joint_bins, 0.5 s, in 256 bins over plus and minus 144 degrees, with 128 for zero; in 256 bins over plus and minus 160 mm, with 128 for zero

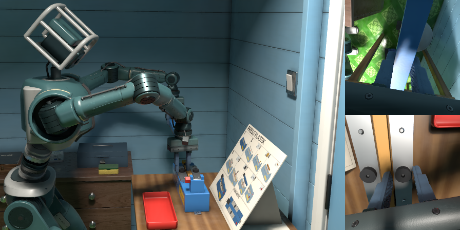R joints 112 12 -129 84 -62 61 136, 499 -64 898, 0 0 -100, -98 -19 0, 33. L joints 111 57 -115 77 103 -85 -73, 519 406 972, 0 -1 -100, 100 -1 0, 25. Torso joints 364. Base. Camera 230 -1763 1477, 13 97 -21, 99 -13 2

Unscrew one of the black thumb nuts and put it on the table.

124 130 133 128 123 132 88 0 128 128 128 128 128 128 128 0 129 128 128 128
